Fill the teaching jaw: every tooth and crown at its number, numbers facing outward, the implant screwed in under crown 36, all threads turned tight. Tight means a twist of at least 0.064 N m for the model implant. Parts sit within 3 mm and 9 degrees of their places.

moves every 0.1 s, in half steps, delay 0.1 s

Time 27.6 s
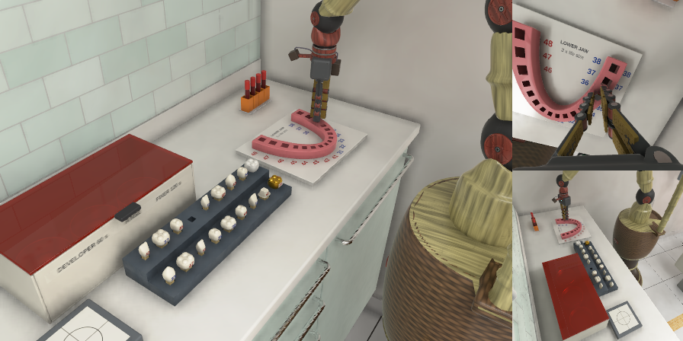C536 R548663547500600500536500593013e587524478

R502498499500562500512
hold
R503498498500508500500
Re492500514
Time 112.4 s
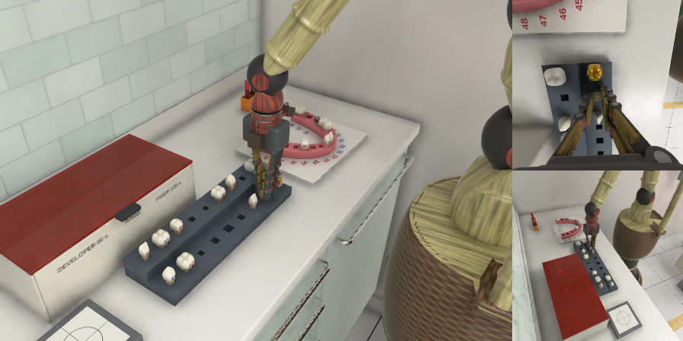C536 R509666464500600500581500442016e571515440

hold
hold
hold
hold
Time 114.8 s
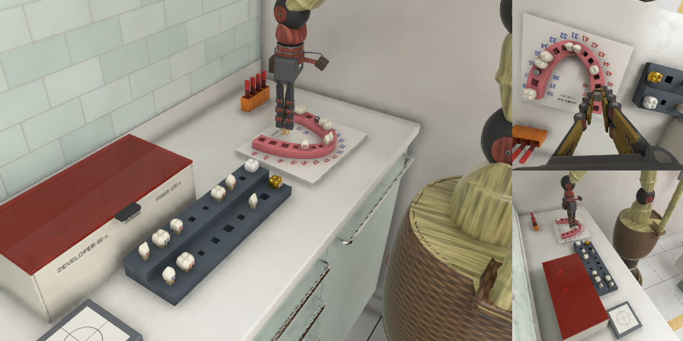C536 R523650515500600500467500406015e581513457

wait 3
R502502499
R502508499
R502516499
R502520499
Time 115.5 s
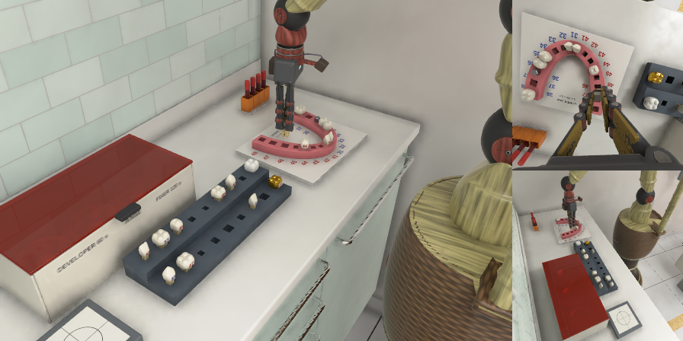C536 R523651515500600500467500406015e581514458

R502524499
R502524499
R502522499
R502520499
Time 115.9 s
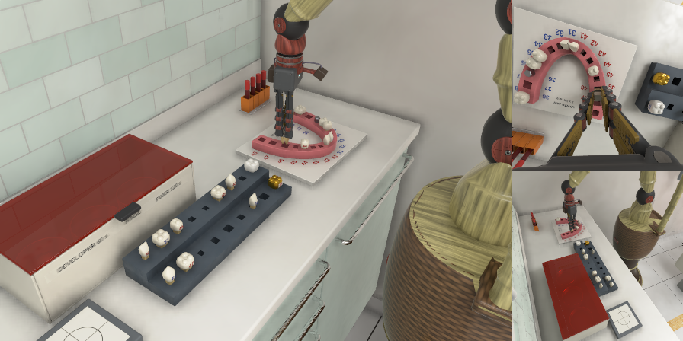C536 R523657515500600500467500406015e579516460

R502522499
R502526499
R502524499
R502518499
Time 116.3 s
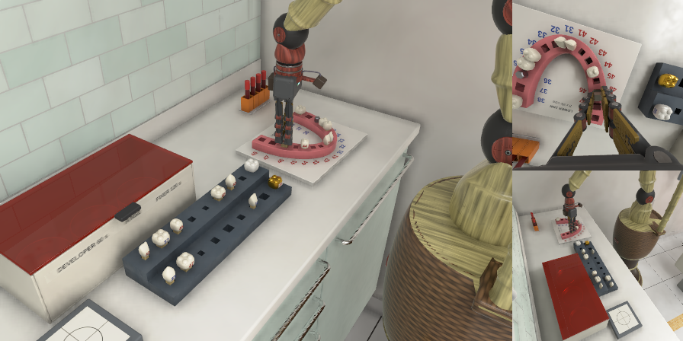C536 R523662515500600500467500406015e577518462

R502510499
hold
R502504499
hold
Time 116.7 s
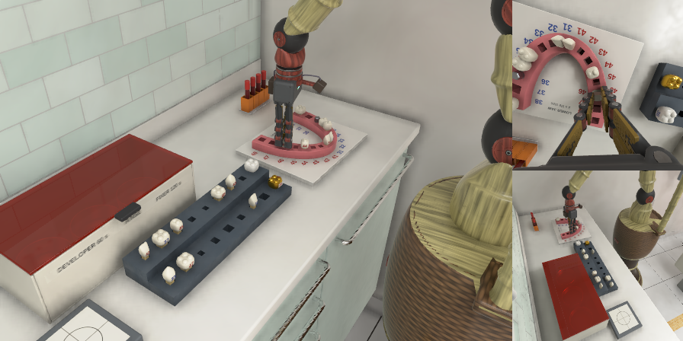C536 R523664515500600500467500405015e576519463

hold
R502500499
R502498499500500500510
R502496499500500500508
hold
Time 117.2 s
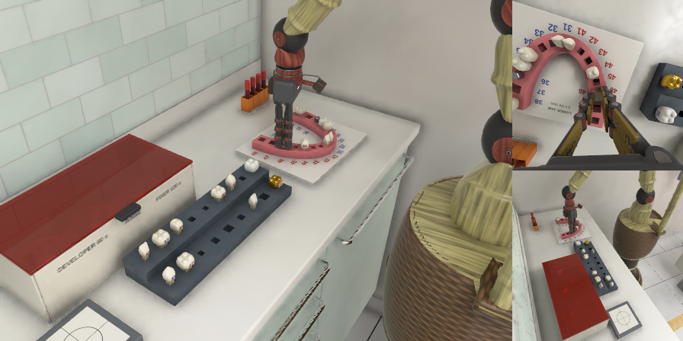C536 R523664515500600500467500405015e576519463

hold
hold
hold
hold
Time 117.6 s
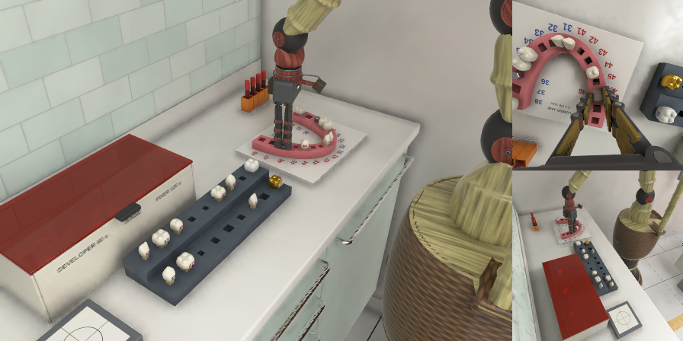C536 R523664515500600500467500405023e576519463

hold
R502476499
R501454497500498500500
R490432483501492502500
R479428461500482500514
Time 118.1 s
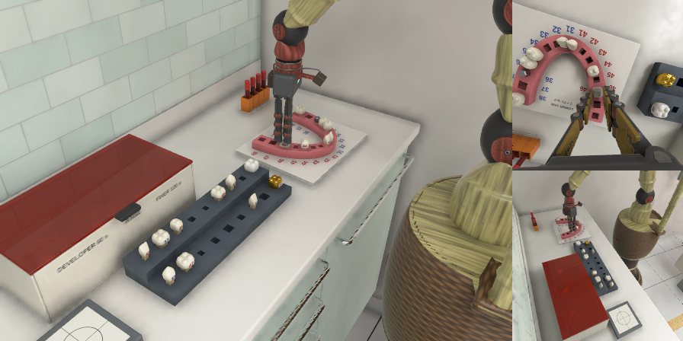C536 R523658514500600500468500405023e577517461

R457442430500472500500
R438464407500464500500
R429486391499456498500
R426492390500452500500
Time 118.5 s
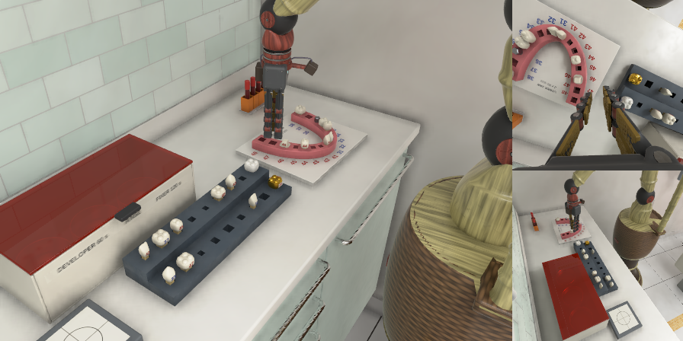C536 R513648500500600501489501401024e579512452

R428498389498450501500
R429498391498448501500
R429498391498448501500
R429498391498446501500
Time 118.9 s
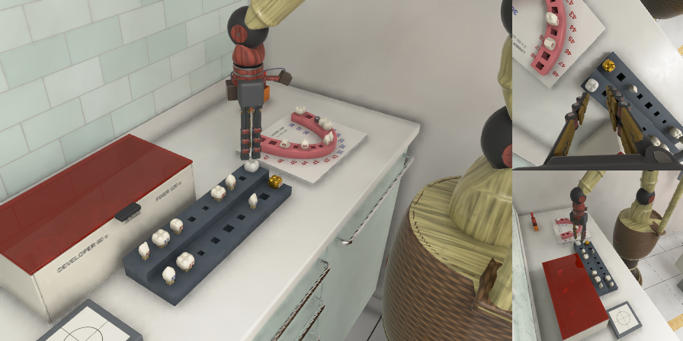C536 R498648478500600501524501403037e573512443

R430498390498446501500
R429498391498448501500
R429498391498450501500
R430498393498452501500
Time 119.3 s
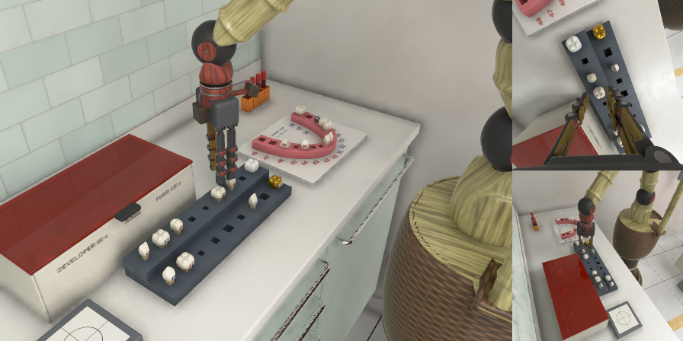C536 R482648456500600501557501418037e565515435

R433498398497458502500
R437500405497464502500
R448502419498474501500
R459504434498482501500
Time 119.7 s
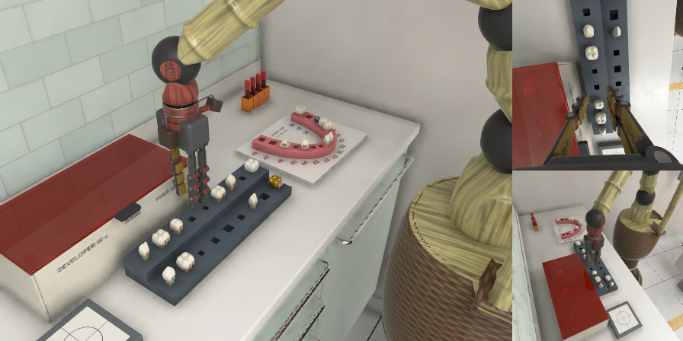C536 R468648435500600501578500437037e556519427

R478514462498490501500
R494522485
R503516501
R504504502
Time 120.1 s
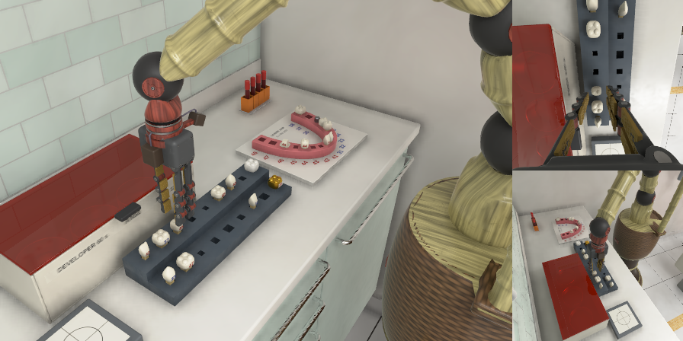C536 R464652428501600501582500442037e551522424

R501496502
hold
hold
hold
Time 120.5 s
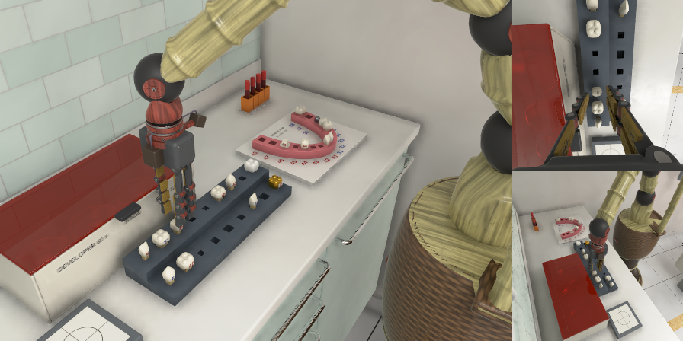C536 R464652428500600500582500442037e551523424

hold
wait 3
R504514502
R502532503
R502542503
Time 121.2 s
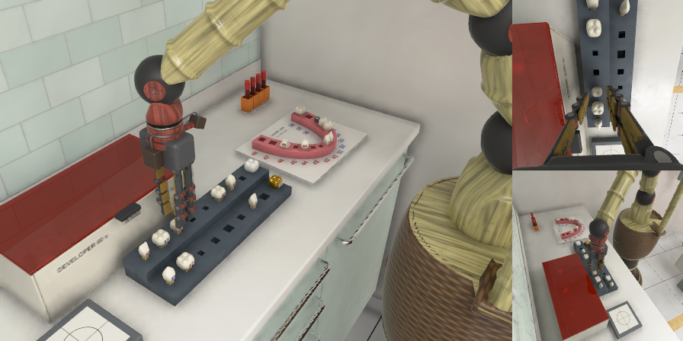C536 R464656429500600500582500442037e549524424

R501532502
R505518501
hold
hold
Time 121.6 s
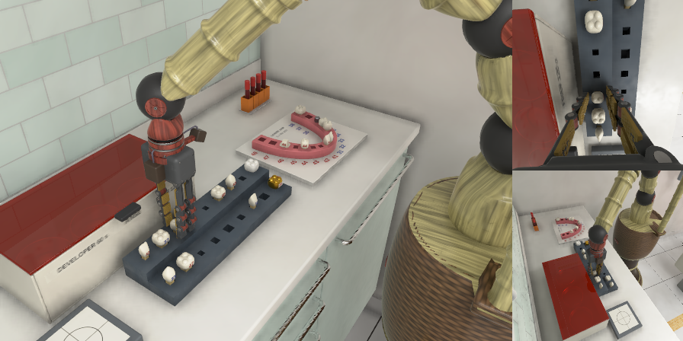C536 R464661429500600500582500442037e547526424

R503496501500500500463
hold
hold
hold
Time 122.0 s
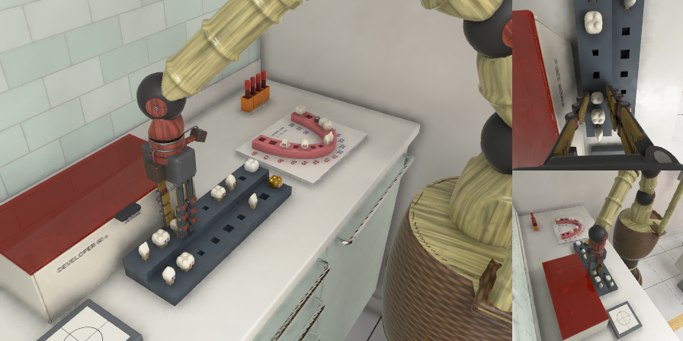C536 R464661429500600500582500442036e547526424

hold
hold
hold
hold
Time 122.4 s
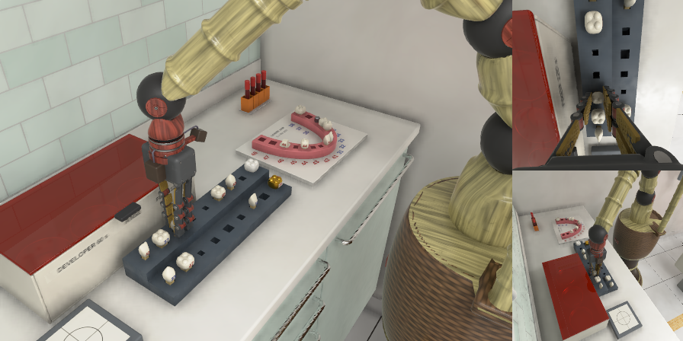C536 R464661429500600500582500442023e547526424

hold
hold
hold
hold
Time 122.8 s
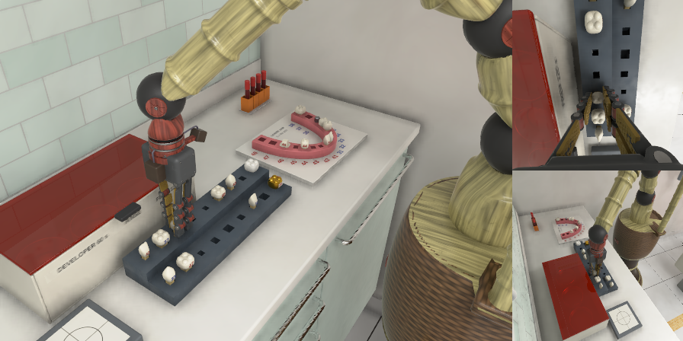C536 R464661429500600500582500442023e547526424

hold
R503474501
R504450502
R513422513499506503500
R530418531500514500500
R553430562500524500500
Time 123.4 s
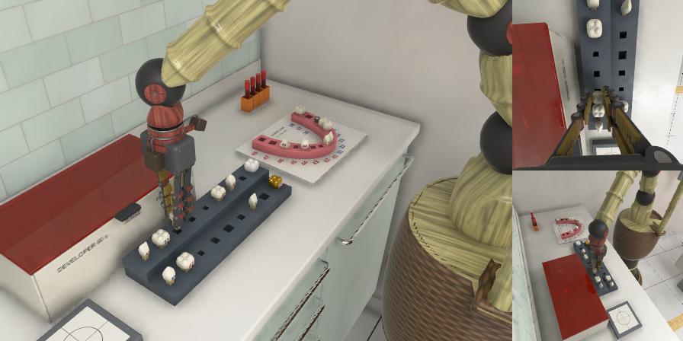C536 R464653430500600500581500441023e551522425

R572458590499532498500
R584484606499538498500
R585494608499540498500
R586498607502544499500
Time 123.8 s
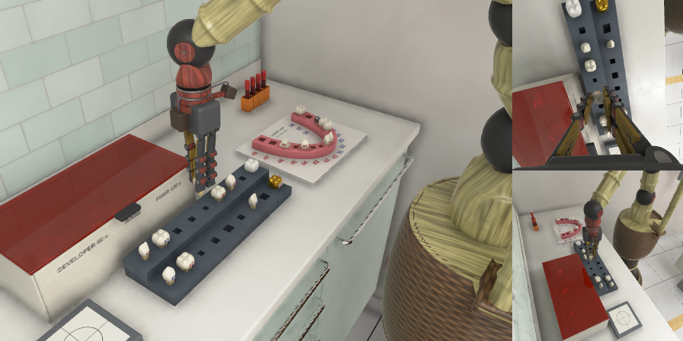C536 R477643446499600499567500426023e564514431

R586498607502546499500
R587498609502548499500
R587498609501548497500
R587498609502548496500
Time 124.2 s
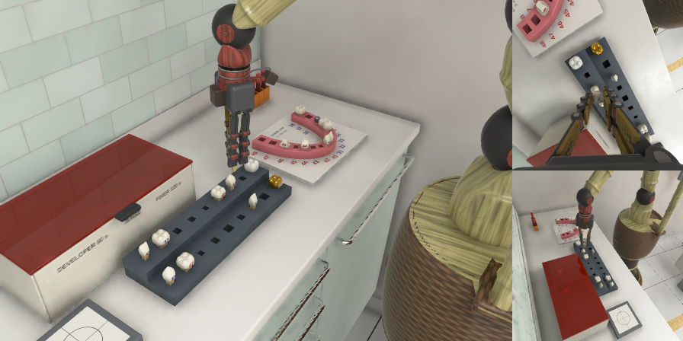C536 R494643467498600499540500408023e574511438

R587498609502546496500
R587500609502544499500
R587498609502542499500
R584500603502538499500
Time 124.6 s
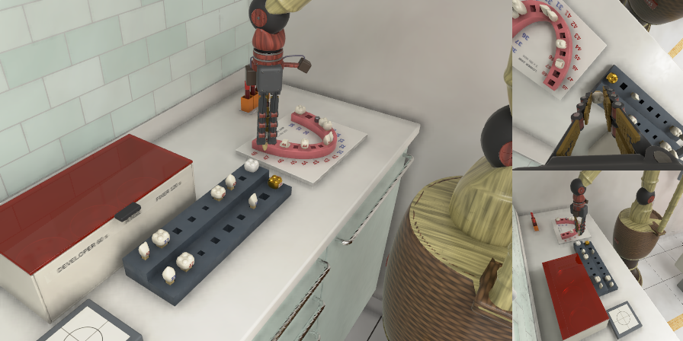C536 R512643489499600499509499400023e582509444

R579504598502532499500
R567512581503524498500
R551520563502518496500
R528528535
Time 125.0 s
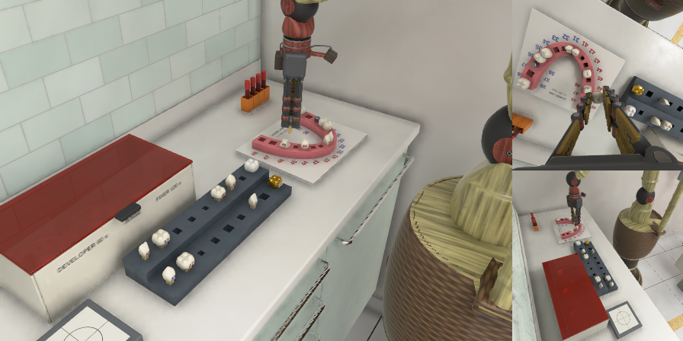C536 R527644508499600499486499401023e587509451

R510530513502504499500
R502520499
R501506497
hold
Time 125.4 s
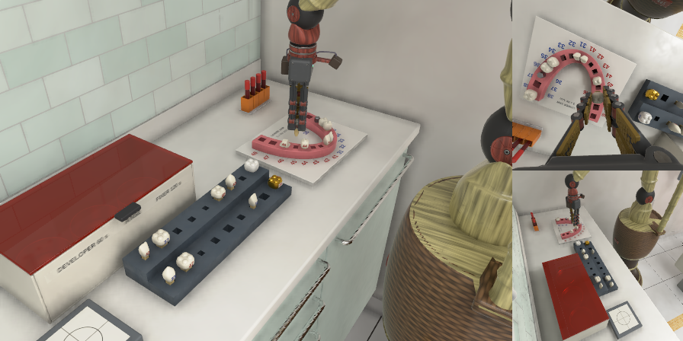C536 R531650513500600500481500402023e586512455

hold
hold
hold
hold
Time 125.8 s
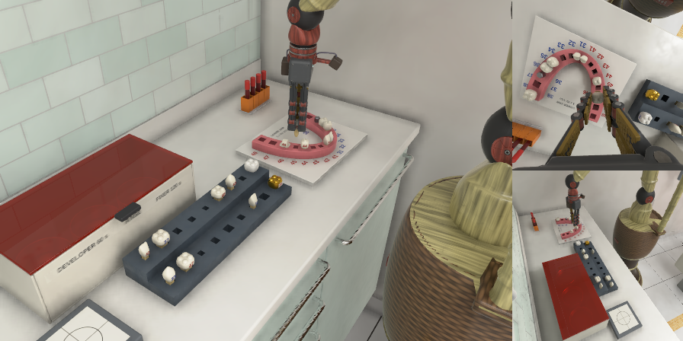C536 R531650513500600500481500402023e586512455

hold
R503502498
R503508498
R503516498
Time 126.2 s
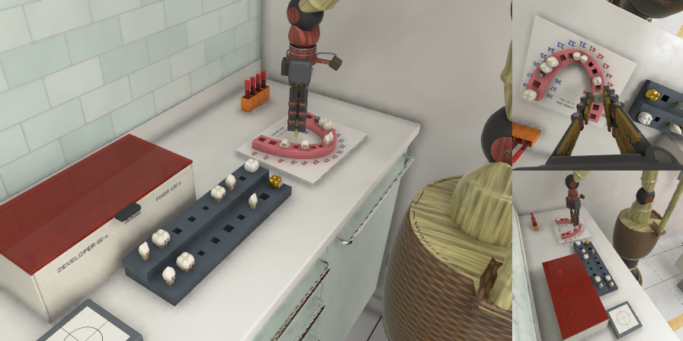C536 R531650513500600500481500402023e586512455

R502522499
R502526499
R502526499
R502522499
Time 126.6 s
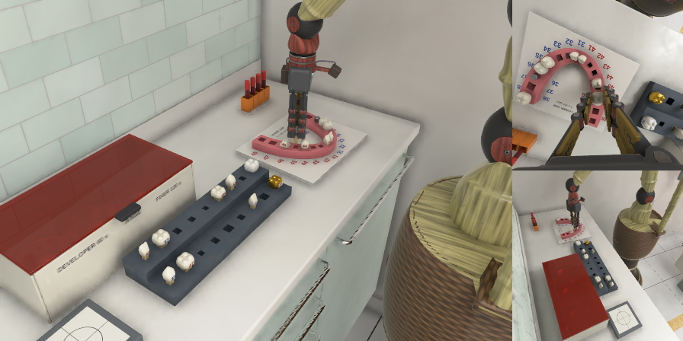C536 R531656513500600500481500402023e584514457

R502520499
R502522499
R502526499
R502524499
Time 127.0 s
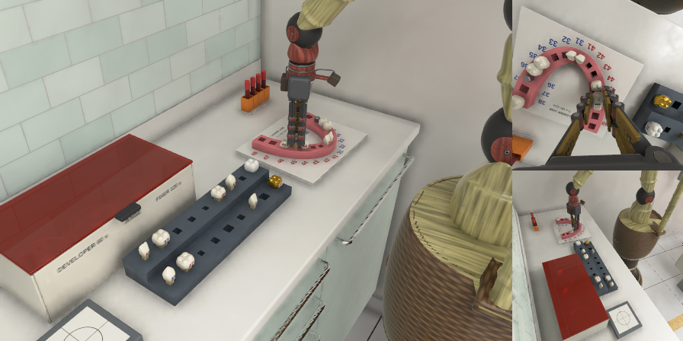C536 R531661513500600500481500402023e582516459

R502518499
R502510499
R502506499
hold
